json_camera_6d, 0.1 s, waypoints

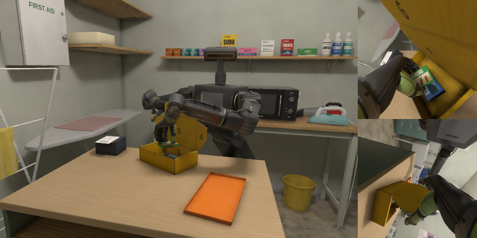R -75 8 1273, -5 66 -75, 100 4 -4, 96, tips 15 -17 120, 21 107 124, 4 112 123, -12 112 119, -28 109 99. L -47 107 1096, 2 97 24, 51 20 -84, 53, tips 15 -13 125, 21 -81 125, 4 -82 125, -12 -82 121, -28 -78 109. Base. Camera 445, 1 -98 -21
{"right": {"position": [-0.075, 0.008, 1.273], "rotation": [-0.005, 0.754, 0.657, 0.999, 0.038, -0.037], "gripper": 0.096, "thumb": [0.015, -0.017, 0.120], "index": [0.021, 0.107, 0.124], "middle": [0.004, 0.112, 0.123], "ring": [-0.012, 0.112, 0.119], "little": [-0.028, 0.109, 0.099]}, "left": {"position": [-0.047, 0.107, 1.096], "rotation": [0.858, -0.142, 0.494, 0.513, 0.197, -0.835], "gripper": 0.053, "thumb": [0.015, -0.013, 0.125], "index": [0.021, -0.081, 0.125], "middle": [0.004, -0.082, 0.125], "ring": [-0.012, -0.082, 0.121], "little": [-0.028, -0.078, 0.109]}, "base": [0.000, 0.000, 0.000]}

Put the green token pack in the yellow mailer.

{"right": {"position": [-0.075, 0.008, 1.273], "rotation": [0.001, 0.750, 0.662, 0.999, 0.031, -0.037], "gripper": 0.096, "thumb": [0.015, -0.017, 0.120], "index": [0.021, 0.112, 0.121], "middle": [0.004, 0.112, 0.123], "ring": [-0.012, 0.112, 0.119], "little": [-0.028, 0.109, 0.099]}, "left": {"position": [-0.047, 0.138, 1.104], "rotation": [0.853, -0.147, 0.500, 0.521, 0.193, -0.831], "gripper": 0.039, "thumb": [0.015, -0.025, 0.123], "index": [0.021, -0.075, 0.124], "middle": [0.004, -0.080, 0.125], "ring": [-0.013, -0.080, 0.122], "little": [-0.028, -0.078, 0.109]}, "base": [0.001, 0.000, -0.001]}
